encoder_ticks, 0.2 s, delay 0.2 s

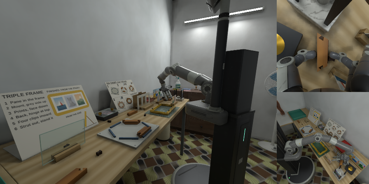R joints -4 64 -33 52 -13 96 158, 719 -171 17, -24 -17 -96, -88 46 14, 40, tips 0 -33 158, 30 125 157, 0 31 160, -30 122 160. Torso joints 655. Base. Camera -488 917 361, 86 -48 -16, -49 -87 0
2001,2780,1674,2638,1904,3144,3851,40,0,-33,158,30,125,157,0,31,160,-30,122,160,655,0,0,2048

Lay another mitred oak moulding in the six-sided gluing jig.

2001,2779,1674,2638,1905,3143,3851,19,0,-24,157,30,125,157,0,21,160,-30,124,158,655,0,0,2048
